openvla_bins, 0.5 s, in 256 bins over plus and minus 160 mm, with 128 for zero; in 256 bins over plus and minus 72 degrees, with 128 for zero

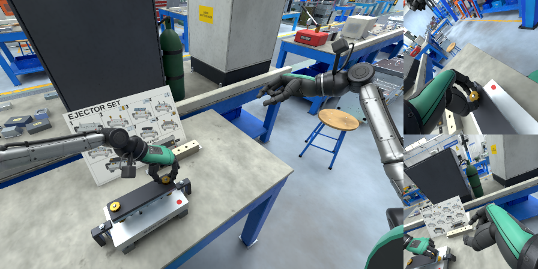R 185 -107 551, -83 51 23, -18 -64 75, 16, tips 15 25 124, 15 68 125, 6 44 74, -10 40 66, -22 39 60. L -113 139 595, 0 77 64, -92 26 -30, 19, tips 16 -25 124, 25 -60 126, 6 -58 125, -10 -40 62, -21 -40 56. Base. Head -15 39. Camera 638, 1 -76 -65

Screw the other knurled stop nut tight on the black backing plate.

128 128 128 128 128 128 41 128 128 128 128 128 128 128 128 128 128 128 128 128 128 128 129 129 126 128 155 150 10 128 121 124 127 131 126 128 130 127 128 127 126 127 127 125 128 128 128 128 128
